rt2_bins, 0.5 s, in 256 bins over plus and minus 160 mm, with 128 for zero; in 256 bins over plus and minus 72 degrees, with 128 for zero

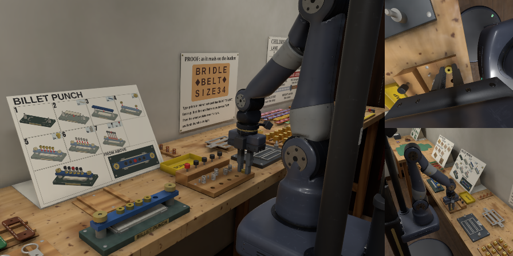R 282 -48 29, 1 0 -100, -100 -1 -1, 17. Base. Camera -239 779 413, 65 -72 -26, -74 -68 3

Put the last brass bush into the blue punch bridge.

0 128 135 149 128 128 128 255 128 128 128
